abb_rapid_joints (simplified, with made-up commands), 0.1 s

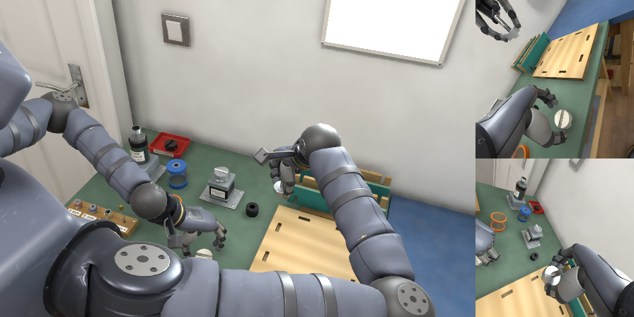R joints 68 60 -64 107 81 -62 1, 540 -218 200, 0 0 -100, 72 69 0, 33, tips 15 22 124, 24 70 125, 6 70 125, -10 43 56, -22 42 50. L joints 75 13 -109 113 30 -67 82, 402 -87 45, 1 0 -100, -82 57 0, 55, tips 15 -12 124, 24 -82 125, 7 -82 126, -10 -40 66, -21 -39 59. Torso joints 730. Base. Camera -116 -455 849, 68 37 -64, 49 -87 2
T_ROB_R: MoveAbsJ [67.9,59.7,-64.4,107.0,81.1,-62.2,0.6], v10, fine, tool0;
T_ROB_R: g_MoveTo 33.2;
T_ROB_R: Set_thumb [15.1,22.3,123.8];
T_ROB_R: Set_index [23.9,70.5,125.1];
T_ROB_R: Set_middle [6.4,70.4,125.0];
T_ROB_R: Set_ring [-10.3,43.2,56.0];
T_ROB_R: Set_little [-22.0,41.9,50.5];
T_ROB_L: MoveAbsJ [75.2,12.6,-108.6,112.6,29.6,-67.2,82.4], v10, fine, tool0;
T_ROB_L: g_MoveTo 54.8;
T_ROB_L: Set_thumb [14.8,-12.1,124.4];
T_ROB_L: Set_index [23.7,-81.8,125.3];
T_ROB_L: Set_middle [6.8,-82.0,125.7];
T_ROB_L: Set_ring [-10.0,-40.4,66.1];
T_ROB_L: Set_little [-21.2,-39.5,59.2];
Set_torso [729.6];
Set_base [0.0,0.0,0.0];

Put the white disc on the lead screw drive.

T_ROB_R: MoveAbsJ [67.9,59.7,-64.4,107.0,81.1,-62.3,0.6], v10, fine, tool0;
T_ROB_R: g_MoveTo 18.2;
T_ROB_R: Set_thumb [16.6,46.3,116.9];
T_ROB_R: Set_index [22.3,58.6,122.2];
T_ROB_R: Set_middle [6.1,58.3,120.8];
T_ROB_R: Set_ring [-10.6,42.6,55.8];
T_ROB_R: Set_little [-21.6,41.9,50.4];
T_ROB_L: MoveAbsJ [74.5,12.6,-108.9,112.0,28.7,-66.8,82.5], v30, fine, tool0;
T_ROB_L: g_MoveTo 55.0;
T_ROB_L: Set_thumb [14.8,-12.0,124.4];
T_ROB_L: Set_index [23.3,-82.3,125.3];
T_ROB_L: Set_middle [5.8,-81.0,125.7];
T_ROB_L: Set_ring [-10.0,-40.5,66.3];
T_ROB_L: Set_little [-20.9,-39.5,59.2];
